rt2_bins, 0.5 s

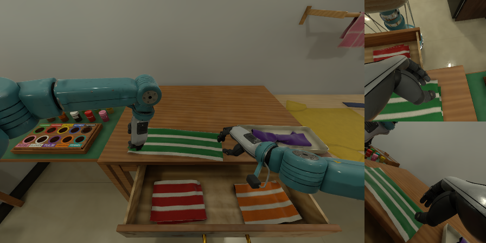R 474 -146 927, 38 31 -87, 85 25 46, 24, tips 15 27 124, 21 66 126, 4 66 125. L 513 193 926, 47 55 -69, 72 22 66, 24, tips 15 -27 124, 21 -67 125, 4 -67 125. Base. Head 0 42. Camera 176 0 1308, 74 0 -67, 0 -100 0

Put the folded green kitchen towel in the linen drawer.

0 141 164 127 104 140 177 148 128 126 128 128 130 128 128 130 128 150 98 127 91 143 162 148 128 130 128 128 126 128 128 126 128 128 128 128 128 128
